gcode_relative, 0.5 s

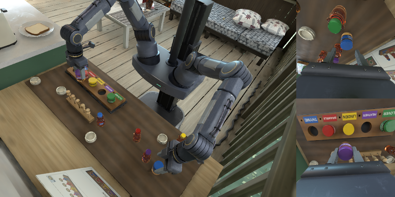R 552 -202 923, 0 0 -100, -1 100 0, 43. L 597 385 872, 21 -35 -91, 86 51 0, 62. Base. Camera 888 457 1577, -55 -35 -75, -66 74 13

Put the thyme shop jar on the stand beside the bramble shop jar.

T1 G91 G1 X-48.7 Y83.5 Z-45.0 A0.0 B0.0 C0.0 S33.8
T2 G91 G1 X-0.2 Y0.3 Z0.0
